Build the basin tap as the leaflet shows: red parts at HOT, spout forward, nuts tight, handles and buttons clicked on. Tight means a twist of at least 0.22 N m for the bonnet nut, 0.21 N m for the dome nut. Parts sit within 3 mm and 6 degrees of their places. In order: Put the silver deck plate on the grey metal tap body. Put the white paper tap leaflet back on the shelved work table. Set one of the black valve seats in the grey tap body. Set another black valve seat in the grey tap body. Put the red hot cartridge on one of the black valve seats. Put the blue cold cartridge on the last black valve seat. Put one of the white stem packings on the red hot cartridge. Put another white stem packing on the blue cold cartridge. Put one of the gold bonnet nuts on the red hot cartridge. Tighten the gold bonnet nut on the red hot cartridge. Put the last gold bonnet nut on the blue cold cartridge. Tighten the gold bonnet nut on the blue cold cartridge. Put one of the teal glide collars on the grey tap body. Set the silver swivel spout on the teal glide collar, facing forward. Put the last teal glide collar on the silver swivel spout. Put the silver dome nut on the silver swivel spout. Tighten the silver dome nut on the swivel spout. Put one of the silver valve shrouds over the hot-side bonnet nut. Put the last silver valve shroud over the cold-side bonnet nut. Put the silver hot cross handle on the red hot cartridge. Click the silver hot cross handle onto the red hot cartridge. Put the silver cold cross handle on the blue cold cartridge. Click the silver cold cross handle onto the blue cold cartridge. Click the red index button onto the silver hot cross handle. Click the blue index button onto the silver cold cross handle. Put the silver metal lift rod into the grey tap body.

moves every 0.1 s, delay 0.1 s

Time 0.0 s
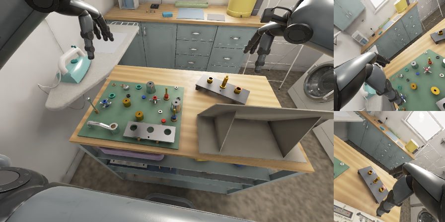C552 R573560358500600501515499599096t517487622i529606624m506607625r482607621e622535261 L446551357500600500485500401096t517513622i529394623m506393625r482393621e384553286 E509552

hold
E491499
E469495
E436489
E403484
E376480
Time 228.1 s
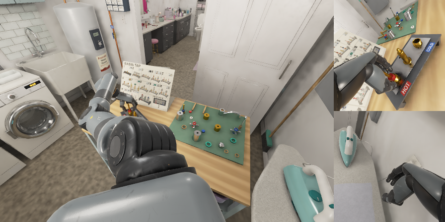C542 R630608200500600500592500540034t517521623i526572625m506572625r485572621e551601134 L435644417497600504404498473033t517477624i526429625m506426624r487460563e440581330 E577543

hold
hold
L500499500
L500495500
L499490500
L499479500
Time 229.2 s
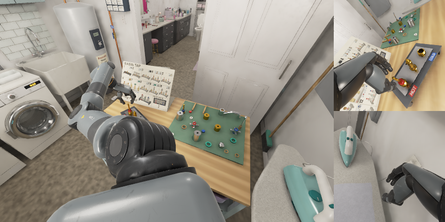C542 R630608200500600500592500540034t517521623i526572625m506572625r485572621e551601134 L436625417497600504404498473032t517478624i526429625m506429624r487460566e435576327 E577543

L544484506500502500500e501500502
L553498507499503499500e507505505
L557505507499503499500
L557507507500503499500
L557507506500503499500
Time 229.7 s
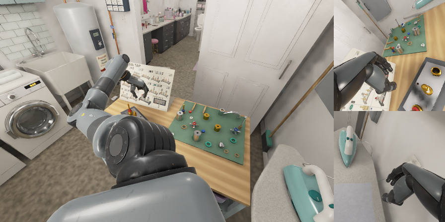C542 R630608200500600500592500540034t517521623i526572625m506572625r485572621e551601134 L460618420498600503403498476032t517478624i526429625m506429624r487460566e435576328 E577543

L557507506500503500500
L557507506500503500500
L557507507500503499500
L556508507500503499500e522502518
L557508506500503499500e524501518
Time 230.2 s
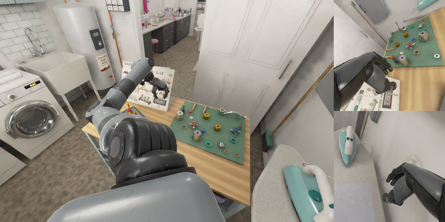C542 R630608200500600500592500540034t517521623i526572625m506572625r485572621e551601134 L488622423498600503402499481032t517478624i526429625m506429624r487460566e445580336 E577543

L557507506500503500500e527500518
L555507506500503500500
L549507505500503499500
L541508504500502499500
L525510503
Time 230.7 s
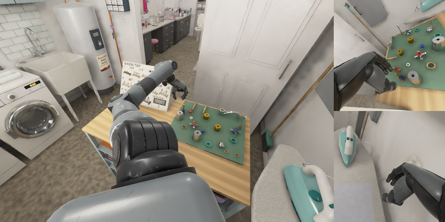C542 R630608200500600500592500540034t517521623i526572625m506572625r485572621e550601134 L520628427499600501401500488032t517478624i526429625m506429624r487460566e460580346 E577543

L510511501
L501508499
hold
hold
hold
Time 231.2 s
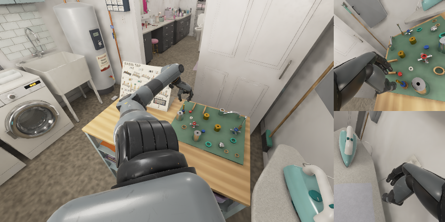C542 R630608200500600500592500540034t517521623i526572625m506572625r485572621e551601134 L527632428500600502401500488032t517478624i526429625m506429624r487460566e466581347 E577543

L500506500t500498500i500502500m500502500
L500514500t500496500
L500522500t500498500
L500527500t500497500i500502500m500501500
L500530499t500501500i500500499
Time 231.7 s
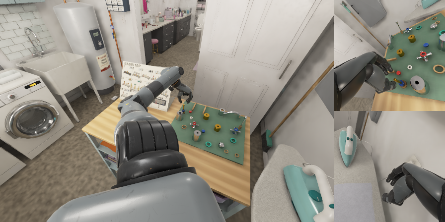C542 R630608200500600500592500540034t517521623i526572625m506572625r485572621e551601134 L527637428500600502401500488027t517475624i526431625m506431624r487460566e467583347 E577543

L500529499i500499500
L500528499i500499500
L500526500501500500500
L500520499
L500513500
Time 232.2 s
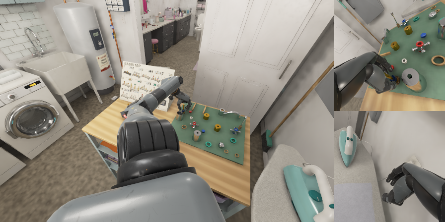C542 R630608200500600500592500540034t517521623i526572625m506572625r485572621e551601134 L527653428500600502401500488028t517476624i526431625m506431624r487460566e472588346 E577543

hold
L500501500
hold
hold
Lt500495500i500505500m500505500
hold
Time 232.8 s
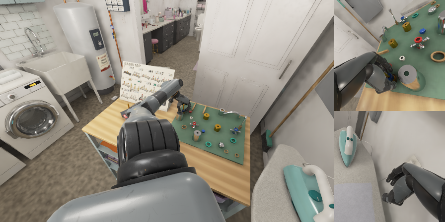C542 R630608200500600500592500540034t517521623i526572625m506572625r485572621e551601134 L527656428500600502401500488028t517476624i526431625m506431624r487460566e474589346 E577543

Lt500495500
Lt500496500i500505500m500505500
Lt500496500i500505500m500505500
Lt500496500m500505500
Lt500501500i500505500m500499500
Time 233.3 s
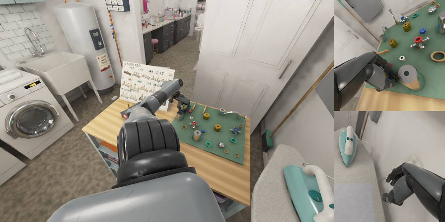C542 R630608200500600500592500540034t517521623i526572625m506572625r485572621e551601134 L527656428500600502401500488015t517470624i525438625m506438625r487460566e474589346 E577543

Lt500496499i500501500m500502499
Lt500491498i500503499m500504498r500500498
Lt501490497r500500497
L500499500t501493498i500502499m500503499
L500496500r500500497
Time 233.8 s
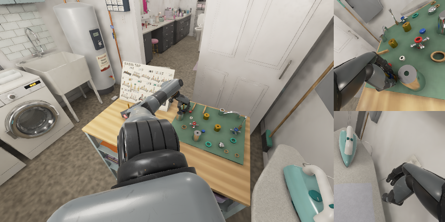C542 R630608200500600500592500540034t517521623i526572625m506572625r485572621e551601134 L526656428500600502401500488013t517469624i525439625m506438625r487460564e474589346 E577543

L500492500i500503499r500500497
L500487500
L499486500m500504498r500500497
L499489500t500493498
L500494500t500492498i500504499m500505498r500499497
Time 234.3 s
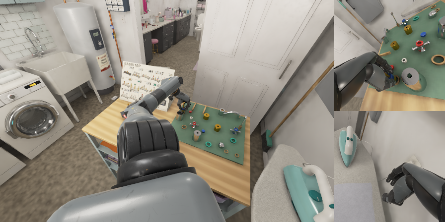C542 R630608200500600500592500540034t517521623i526572625m506572625r485572621e551601134 L526651428500600503401500488014t517469623i525439625m506438625r487460560e472588346 E577543

Lt500491498
Lr500499498
Lr500499499
Lr500499499
L500497499
L500491499e495495501
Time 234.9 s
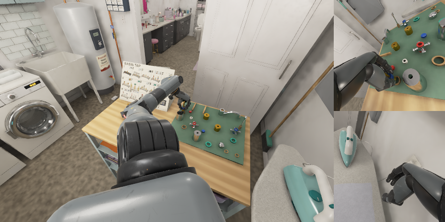C542 R630608200500600500592500540034t517521623i526572625m506572625r485572621e551601134 L526650428500600502401500488013t517469624i525439625m506438625r487458557e471588346 E577543

L494485498500497500500e484493498
L485480496500492500500
L474482492500485500500
L465488488500477500500
L459494485500473500500
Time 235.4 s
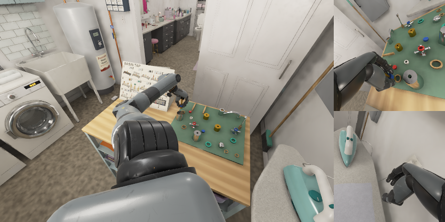C542 R630608200500600500592500540034t517521623i526572625m506572625r485572621e550601134 L521643425499600503403500477013t517469624i525439625m506438625r487458557e459586342 E577543

L459496484500472499500
L461497483500472499500e465506461
L462497482500472500500e471508460
L461496480500473500500e476509458
L458496476500474500500
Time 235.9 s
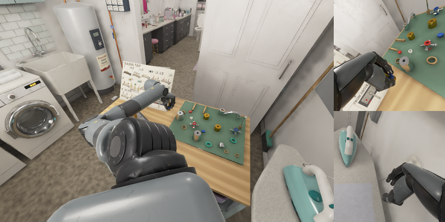C542 R630608200500600500592500540034t517521623i526572625m506572625r485572621e551601134 L500640416500600504427502432013t517469624i525439625m506438625r487458557e438588322 E577543

L455496471500474500500
L454496467500474500500e491517445
L455497463500473500500e502524442
L457497462499473500500e506519444
L462498465499476500500
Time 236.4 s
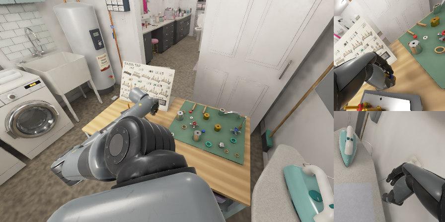C542 R630608200500600500592500540034t517521623i526572625m506572625r485572621e551601134 L476636400499600505469505405013t517469624i525439625m506438625r487458557e432596294 E577543

L467500470499479500500
L477505478499485500500
L488510489
L497511497
L500507500
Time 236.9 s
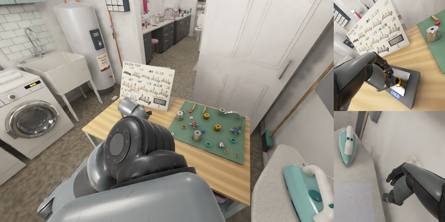C542 R630608201500600500592500540034t517521623i526572625m506572625r485572621e551601134 L461637387499600505501505400013t517469624i525439625m506438625r487458557e435599275 E577543

L501502500
hold
hold
hold
L500503501499500500500
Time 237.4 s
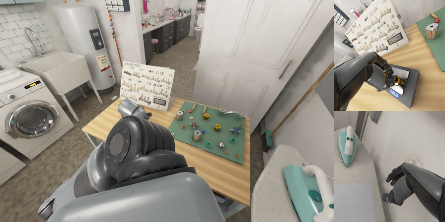C542 R630608200500600500592500540034t517521623i526572625m506572625r485572621e551601134 L461638387498600505500505400013t517469624i525439625m506438625r487458557e435600275 E577543

L500505501498499501500
L501506501
L500505500
hold
hold
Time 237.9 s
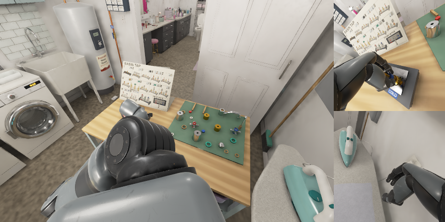C542 R630608200500600500592500540034t517521623i526572625m506572625r485572621e551601134 L461641387497600503501503400013t517469624i525439625m506438625r487458557e436600276 E577543

hold
L500502500
L500504500
L500505500
L501504500501500501500
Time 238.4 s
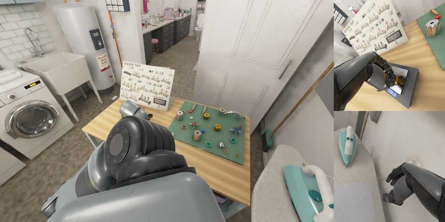C542 R630608200500600500592500540034t517521623i526572625m506572625r485572621e551601134 L461641387497600503501503400013t517469624i525439625m506438625r487458557e436601275 E577543

hold
hold
L500501500t500494499m500503499
Lt500498500i500501500m500501500
Lt500501500i500499500m500499500
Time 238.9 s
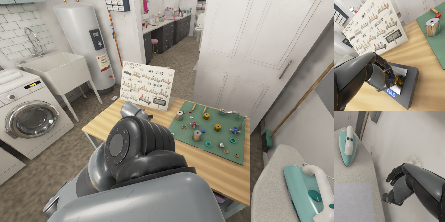C542 R630608200500600500592500540034t517521623i526572625m506572625r485572621e551601134 L461643387497600504501504400013t517469624i525439625m506439624r487458557e437601275 E577543

Li500498500m500498500
Lt500501499i500497500m500497500
Lt500502499i500497500m500497500
Lt500505500i501494500m500493501r500501501
Lt500507500i501492500m500490501r500501505
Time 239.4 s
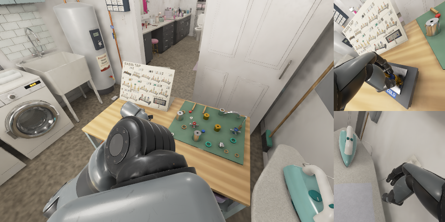C542 R630608200500600500592500540034t517521623i526572625m506572625r485572621e551601134 L461643387497600504501504400017t517471624i525437625m506437624r487458557e437601275 E577543

Lt500505500m500493500
L500499500m500497500r500501506
Li500499500r500501505
Lr500501504
Lr500500503
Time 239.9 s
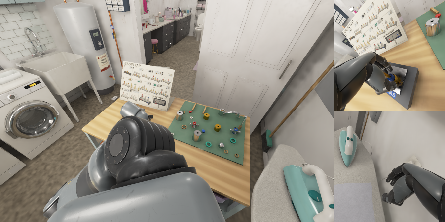C542 R630608200500600500592500540034t517521623i526572625m506572625r485572621e551601134 L461643387497600504501504400032t517477623i526429625m506428625r487460564e437601275 E577543

hold
hold
L500498500
L500494500
L500485500
L499477501
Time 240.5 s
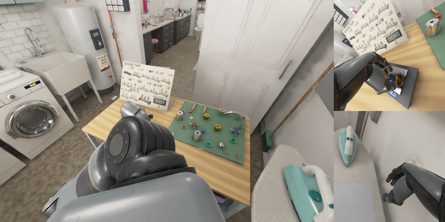C542 R630608200500600500592500540034t517521623i526572625m506572625r485572621e551601134 L461642387496600504501504400032t517477623i526429625m506428625r487460567e436601275 E577543

L499471501
L499468500
L499474500
L500485500
L500493500
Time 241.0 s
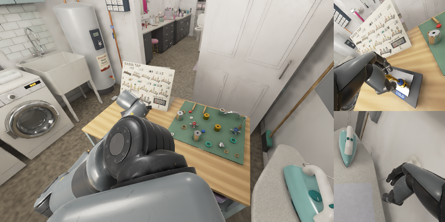C542 R630608200500600500592500540034t517521623i526572625m506572625r485572621e551601134 L461628387497600504501504400032t517477623i526429625m506428625r487460567e432597278 E577543

hold
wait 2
Lt500501500i500499500m500501499
Lt500508502i501490502m500509494
Lt500521502i502478502m500524477
Lt500530499i503472499m500524463
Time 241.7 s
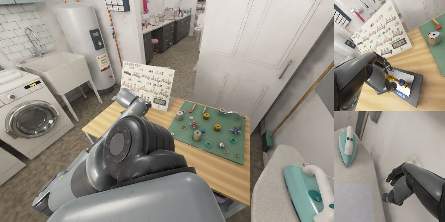C542 R630608200500600500592500540034t517521623i526572625m506572625r485572621e551601134 L461626387496600504501504400036t517482624i526423626m506434621r487460567e432596278 E577543

Lt500527497i502476497m500516463
Lm500506476
Lt500508498m500503490
Lm500502494
Lm500500495
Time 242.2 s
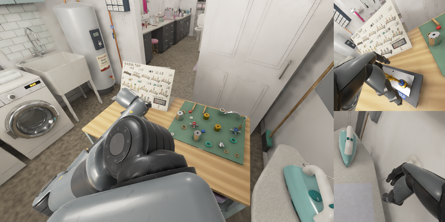C542 R630608200500600500592500540034t517521623i526572625m506572625r485572621e551601134 L461626387496600504501504400070t517512622i529395624m506457580r487460567e432596278 E577543

L500497501t500495501i499509501
L501491502t500490502i498515501
L506492510500502499500t500490501i499514499
L513501524499506498500t500489499i499512493
L521510536498510498500t500489494i499512486e510512539
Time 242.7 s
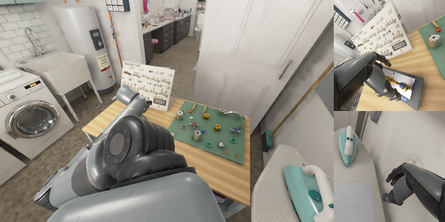C542 R630608201500600500592500540034t517521623i526572625m506572625r485572621e551601134 L463624390498600504499504400053t517503624i527410624m506456575r487460567e431596281 E577543

L527515544498512498500t500487489i499511486e516514546
L533518541499513497500t500487486i499510491
L540520531499513497500t500489489i499510497
L543521510499512498500t500490494i499505499
L542520485500511498500t500491498i499505500
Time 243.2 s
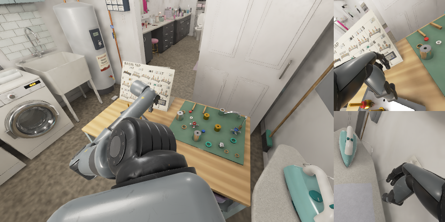C542 R630607200500600500592500540034t517521623i526572625m506572625r485572621e551601134 L480633409502600499476500403025t517484609i526428610m506456575r487460567e438600303 E577543

L538518466500510497500t501499499i500504499m500500499r500500499
L534515456500510497500t500501500i500502500m500500499r500501500
L530512453499510498500t500499500m500501500r500501500
L528512453499509498500t500497500m500500501r500500501e496501472
L525515460499508498500t500499499i500501499m500500501r500499500e494497477
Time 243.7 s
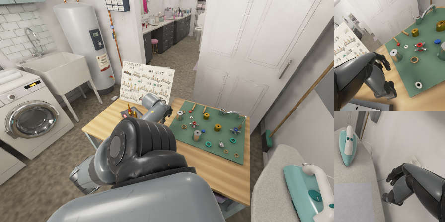C542 R630608201500600500592500540034t517521623i526572625m506572625r485572621e551601134 L499642390506600497459500409018t517479608i526432609m506457575r487460567e440605295 E577543

L518520471499506498500t500498500i500499500e495497484
L510521483e496497492
L504519492499501499500i500499500
L501512498
L500505500
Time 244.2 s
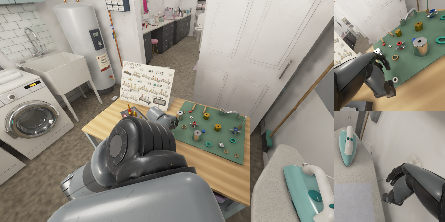C542 R630608200500600500592500540034t517521623i526572625m506572625r485572621e551601134 L506651378508600496452500412016t517476608i526431609m506456575r487459567e438604287 E577543

hold
hold
hold
Le514512492
L501500500e528523484
Le536526483
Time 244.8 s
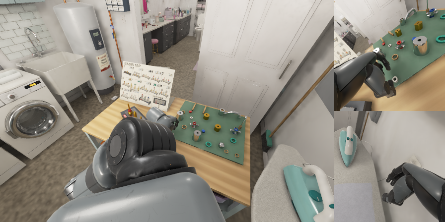C542 R630608200500600500592500540034t517521623i526572625m506572625r485572621e551601134 L506652378508600496452500412016t517476608i526431609m506456575r487459567e441606285 E577543

L502500499500501500500e538524484
L502500499e540522486
Le541519489
L501501499e533513492
Le516506497
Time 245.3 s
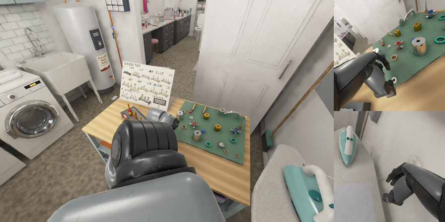C542 R630608200500600500592500540034t517521623i526572625m506572625r485572621e551601134 L506652378508600496452500412016t517476608i526431609m506456575r487459567e461618277 E577543

L500500500
hold
hold
L499506501i500501500e493497502
L497514502t500499499m500500499e486494503
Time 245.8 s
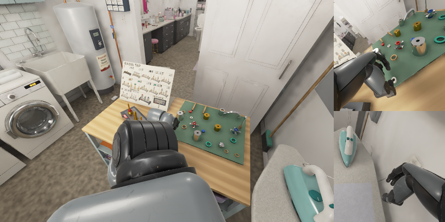C542 R630607200500600500592500540034t517521623i526572625m506572625r485572621e551601134 L506652378508600496452500412016t517476608i526431609m506456575r487459567e465620276 E577543

L496520502500499501500t500496499i500503499m500500498r500500498e484493502
L497522501t500500499i500501500m500500499r500501500e486494502
L498518500t500498500i500502500r500500499e489495502
L499511500t500500501i500500501m500500501r500500501e492497502
L500505500t500499500i500501500e496498501
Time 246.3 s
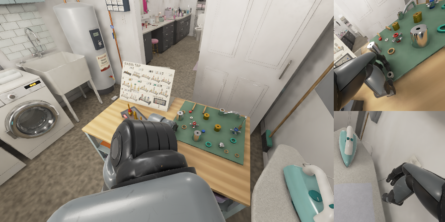C542 R630608200500600500592500540034t517521623i526572625m506572625r485572621e551601134 L504662379507600496453500412013t517474607i526433608m506456574r487460566e458617277 E577543

Lt500500501i500499501
hold
Lt500501501
Lt500498501i500502501
L500502500t500496500i500504500e496499501
L500501500e493497502
Lt500496500i500505500e496498502
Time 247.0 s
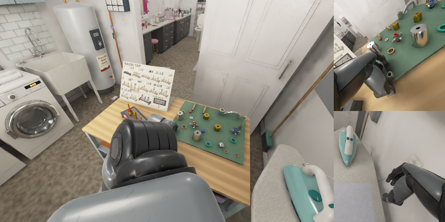C542 R630608201500600500592500540034t517521623i526572625m506572625r485572621e551601134 L504662379507600496453500412011t517473608i526434609m506456575r487459566e456616278 E577543

Li500504500
L500498501i500504500e496498502
L499495500t500501500i500501500e491495504
L499490500t501499498i500502498m500500497r500500498e486492506
L499487500t500499499i500501499r500500497e483490508
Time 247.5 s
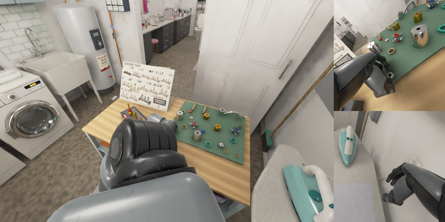C542 R630608200500600500592500540034t517521623i526572625m506572625r485572621e550601134 L504661379507600496452500412006t517471608i525439609m506456575r487459566e453615279 E577543

L499488501t500497499i500502499m500500497e484490508
L499492500m500500497r500500497e489493506
L500496500m500500497e494496503
hold
hold
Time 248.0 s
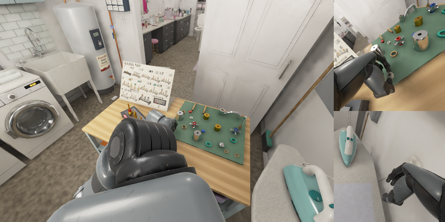C542 R630608200500600500592500540034t517521623i526572625m506572625r485572621e551601134 L504656379507600496452500412006t517470607i525440608m506456570r487459562e446610282 E577543

hold
L496498504500501500500e494495505
L491496508500502500500e487490511
L483493515500505500500
L475490521500508500500
